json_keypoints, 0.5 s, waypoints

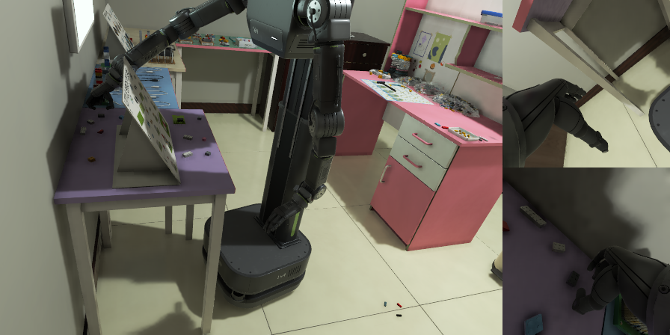R 588 -389 783, 1 0 -100, 97 -22 1, 23, tips 14 15 91, 14 63 92, 5 37 62, -9 34 55, -18 33 50. L 115 246 540, 22 9 -97, -97 8 -21, 81, tips 13 10 103, 18 -89 104, 3 -90 105, -11 -90 102, -24 -88 86. Base. Camera 781 972 1361, -49 -70 -51, -85 50 13
{"right": {"points": [587.0, -389.9, 903.5, 566.9, -384.7, 783.4, 608.6, -394.2, 783.6], "thumb": [13.6, 14.8, 90.7], "index": [13.9, 63.4, 91.8], "middle": [5.0, 36.8, 62.1], "ring": [-8.7, 33.9, 55.3], "little": [-18.2, 32.8, 50.1]}, "left": {"points": [89.0, 235.2, 656.1, 66.3, 249.7, 528.8, 164.2, 241.9, 550.2], "thumb": [12.7, 10.4, 103.3], "index": [17.7, -89.1, 104.2], "middle": [3.3, -89.6, 105.2], "ring": [-10.5, -90.1, 102.1], "little": [-23.7, -87.9, 85.7]}, "base": [0.0, 0.0, 0.000]}

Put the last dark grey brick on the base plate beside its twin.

{"right": {"points": [591.6, -377.6, 884.8, 571.5, -375.1, 764.7, 613.0, -381.9, 765.0], "thumb": [13.9, 15.3, 90.8], "index": [13.8, 63.2, 92.6], "middle": [5.0, 36.9, 62.2], "little": [-17.3, 33.0, 49.9]}, "left": {"points": [89.2, 235.3, 656.1, 66.5, 249.7, 528.8, 164.5, 241.9, 550.2]}}
